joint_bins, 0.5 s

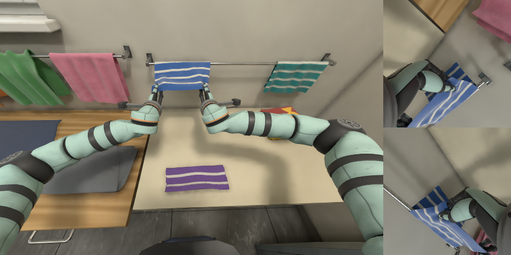R joints 83 48 -71 107 23 -80 -67, 672 -81 994, 89 12 44, 44 6 -90, 0, tips 14 33 105, 18 42 106, 3 37 105. L joints 70 45 -55 108 20 -80 -81, 672 108 994, 89 -9 44, -44 5 90, 0, tips 13 -33 106, 17 -42 105, 1 -41 106. Torso joints 161. Base. Head -3 34. Camera 205 -4 1272, 67 -4 -74, -5 -100 1

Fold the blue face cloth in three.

135 145 146 175 193 80 128 2 128 128 128 128 128 128 128 128 128 132 136 148 173 197 71 128 0 128 128 128 128 128 128 128 128 128 128 128 128 128 128 128
